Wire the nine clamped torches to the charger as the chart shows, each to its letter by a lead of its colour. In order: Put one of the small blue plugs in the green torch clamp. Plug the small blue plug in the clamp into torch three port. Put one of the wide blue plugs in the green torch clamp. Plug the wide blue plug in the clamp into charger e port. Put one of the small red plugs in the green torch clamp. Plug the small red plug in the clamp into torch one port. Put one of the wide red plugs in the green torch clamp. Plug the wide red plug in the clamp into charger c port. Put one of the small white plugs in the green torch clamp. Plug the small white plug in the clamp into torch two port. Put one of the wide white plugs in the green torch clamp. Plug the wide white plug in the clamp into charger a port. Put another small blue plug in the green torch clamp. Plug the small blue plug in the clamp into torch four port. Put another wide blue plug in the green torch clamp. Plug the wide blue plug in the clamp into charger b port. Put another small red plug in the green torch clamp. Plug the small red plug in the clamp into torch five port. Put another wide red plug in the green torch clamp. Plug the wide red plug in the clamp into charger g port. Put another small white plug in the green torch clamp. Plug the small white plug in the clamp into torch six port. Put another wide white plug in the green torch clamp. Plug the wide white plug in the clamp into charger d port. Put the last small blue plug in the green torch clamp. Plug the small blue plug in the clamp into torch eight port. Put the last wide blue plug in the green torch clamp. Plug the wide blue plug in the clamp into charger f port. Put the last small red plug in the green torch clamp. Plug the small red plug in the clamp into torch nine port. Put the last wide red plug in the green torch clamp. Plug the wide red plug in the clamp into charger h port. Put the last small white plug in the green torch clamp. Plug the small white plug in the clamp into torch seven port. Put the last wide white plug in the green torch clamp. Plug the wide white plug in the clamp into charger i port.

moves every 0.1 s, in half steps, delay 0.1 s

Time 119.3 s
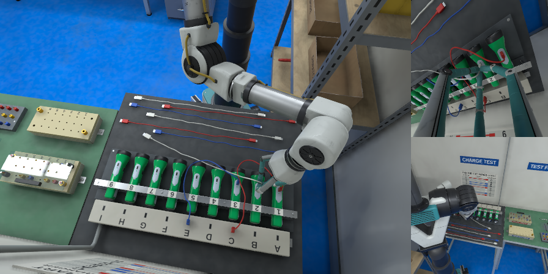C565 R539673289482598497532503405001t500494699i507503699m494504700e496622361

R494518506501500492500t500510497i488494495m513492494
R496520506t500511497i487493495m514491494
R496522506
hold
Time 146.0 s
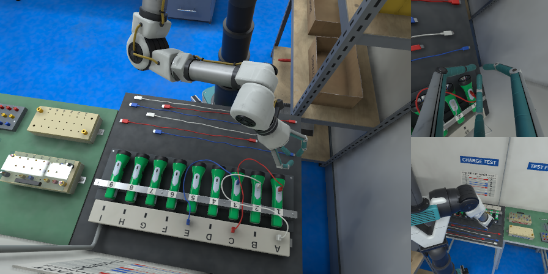C565 R564668311558581491547457423021t500483700i515508700m485508700e455626377

R520564575520534474500
R521568561518530477500
R519576543515526481500
R516576527513522483500
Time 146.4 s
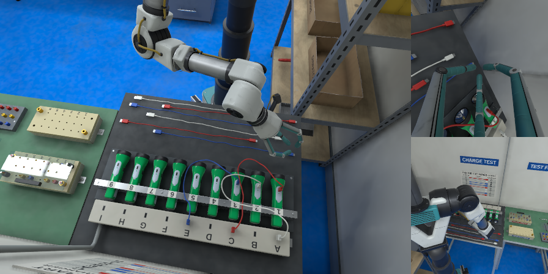C565 R567678322567573488526461412021t500483700i515508700m485508700e455633394

R511558515
R507534508504508494500
R502512504
hold
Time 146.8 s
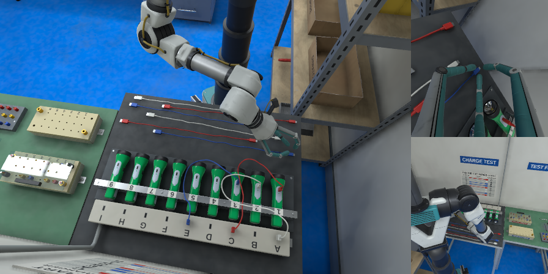C565 R569687324570570486517464408021t500483700i515508700m485508700e457635403

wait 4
R502498500
hold
hold
hold
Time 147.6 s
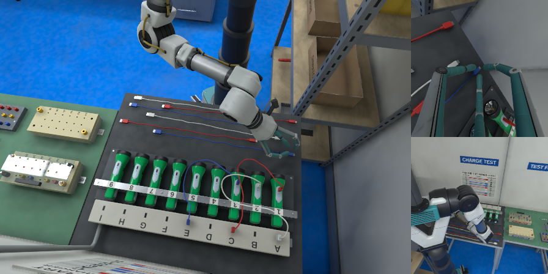C565 R569687324570570486517464408021t500483700i515508700m485508700e457635403

hold
R508512493500498500500
R513524487500496500500
R513530487
R509528491500496500500
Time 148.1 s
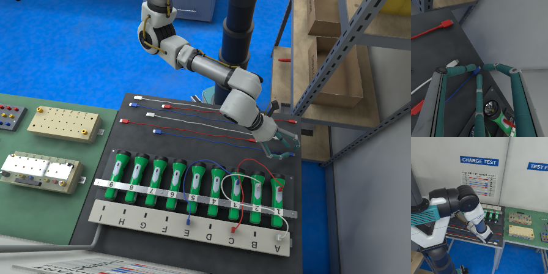C565 R570688323571569486517464408021t500483700i515508700m485508700e458635402

R504522498
R502518502
hold
hold
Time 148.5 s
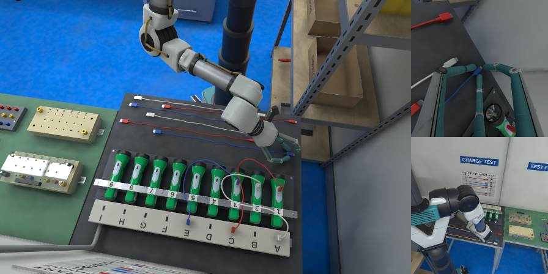C565 R571692322571569487519464409020t500484699i515508700m486509700e459635400

Rt500501501i497499500m502498500
Rt500503501i495497500m504497500
Rt500503501
Rt500504501i495497500m504497500
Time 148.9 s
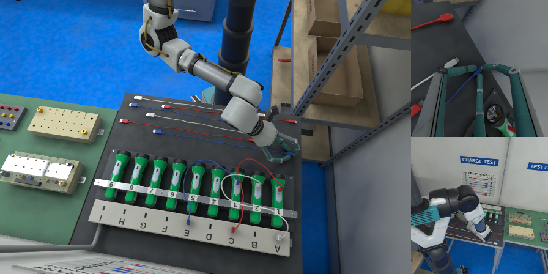C565 R571692322571569488519464409013t500487699i511507700m488508700e459635400

Rt500499500i495497500m500499500
Ri495497500
Ri495497500
Rt500501500i498499499m503497499
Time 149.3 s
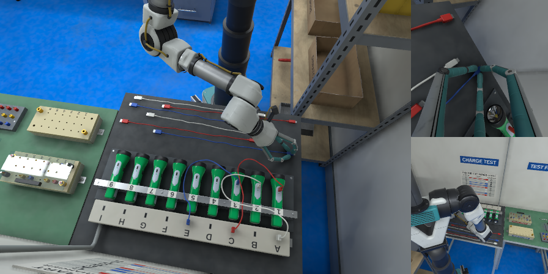C565 R571692322571569488519464408009t500488699i506503700m489508700e459635400

Rt500505499i494497497m508494497
Rt500506498i494497496m509493496
R500506498m508494497
Ri497498499e481490481
